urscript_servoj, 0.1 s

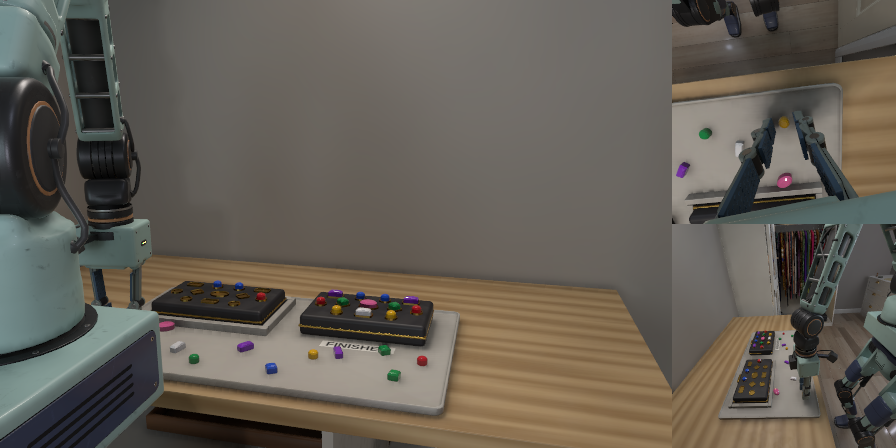R joints -19 39 3 119 -5 23 19, 418 156 37, 0 0 -100, -12 99 0, 30. Torso joints 415. Base. Camera -350 -375 417, 95 23 -23, 24 -97 0
servoj([-0.3384, 0.6822, 0.0520, 2.0685, -0.0872, 0.3955, 0.3353])
rq_move(200)
set_torso([0.415])
set_base([0.000, 0.000, 0.0000])

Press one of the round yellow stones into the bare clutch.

servoj([-0.3398, 0.6893, 0.0508, 2.0685, -0.0878, 0.3868, 0.3362])
